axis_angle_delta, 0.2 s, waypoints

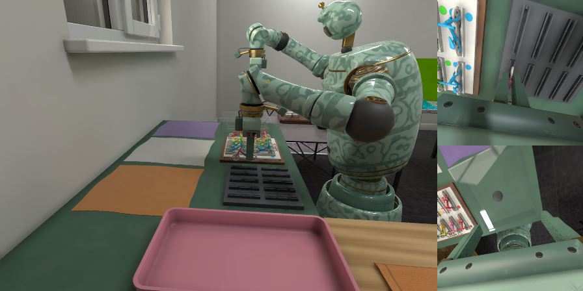R 494 -75 198, 0 0 -100, 0 -100 0, 110. L 477 389 58, 0 0 -100, -9 100 0, 8. Base. Camera 441 1092 346, 17 -92 -35, -98 -18 1

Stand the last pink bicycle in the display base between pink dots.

right position: 0.0 0.0 0.0; rotation: 0.26 -0.90 0.35 0.1
left position: 0.1 -0.1 2.3; rotation: 0.66 0.48 0.58 0.5; gripper: 0.6
base: 0.0 0.0 0.0
